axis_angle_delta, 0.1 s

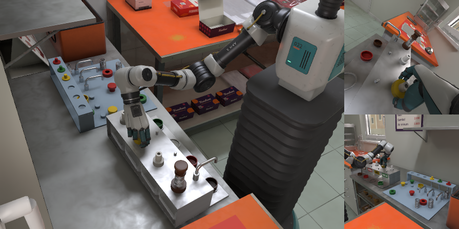R 531 -272 932, 0 -1 -100, 34 94 -1, 50, tips 15 14 124, 24 79 126, 7 79 126, -10 40 66, -22 39 59. Base. Camera 1085 408 1834, -54 -52 -67, -74 67 7

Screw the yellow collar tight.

position: 0.1 0.1 0.1; rotation: 0.03 0.02 1.00 15.8; gripper: 4.2; thumb: 0.0 0.3 0.0; index: 0.0 -0.3 0.0; middle: 0.0 -0.3 -0.1; little: 0.0 0.0 0.0
base: 0.0 0.0 0.0
